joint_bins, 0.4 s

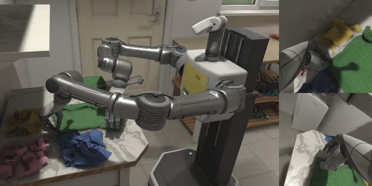R joints 87 41 -65 104 -101 58 -154, 528 93 843, 4 7 -100, 50 86 9, 41, tips 14 22 134, 25 79 135, 6 80 135, -11 80 132. L joints 92 36 -72 56 -101 73 -144, 775 60 830, -17 2 -99, -98 8 17, 0, tips 18 -48 133, 25 -61 136, 6 -55 133, -11 -53 132. Torso joints 478. Base. Camera 730 913 1457, -29 -82 -49, -95 31 5

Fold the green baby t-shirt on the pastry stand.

123 128 126 129 127 124 121 102 128 128 128 128 128 128 128 128 128 128 128 128 128 128 128 128 128 128 128 0 128 128 128 128 128 128 128 128 128 128 128 128 128 128 128 128
